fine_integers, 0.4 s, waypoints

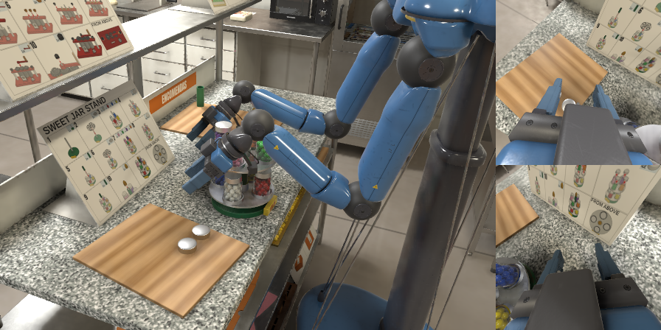R 639 -118 954, 63 44 -64, 57 -82 0, 62. L 578 229 1023, 71 10 -70, 13 -99 0, 61. Base. Camera 359 1175 1623, 7 -87 -50, -99 -11 4
63885,-11798,95376,-25196,-7881,-11743,6173,57796,22921,102348,-28388,-1897,-12025,6088,0,0,0

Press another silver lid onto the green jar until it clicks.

63884,-11802,95357,-25198,-7879,-11745,6173,57459,29502,92192,-26924,-5302,-11679,6088,0,3,1
